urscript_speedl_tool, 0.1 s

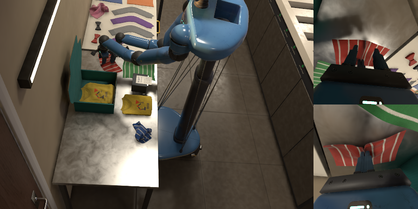R -137 1619 1653, -24 96 -13, 49 1 -87, 2. L -207 1577 1611, -9 98 16, -49 -18 85, 46. Base. Camera 1653, 10 79 61, 99 -13 0

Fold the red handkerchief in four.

speedl(in_tool([-0.002, -0.005, 0.003, 0.00, 0.00, 0.00]), a=5) # right
rq_move(250) # right
speedl(in_tool([0.000, 0.000, 0.000, 0.00, 0.00, 0.00]), a=5) # left
rq_move(130) # left
set_base([0.000, 0.000, 0.00])
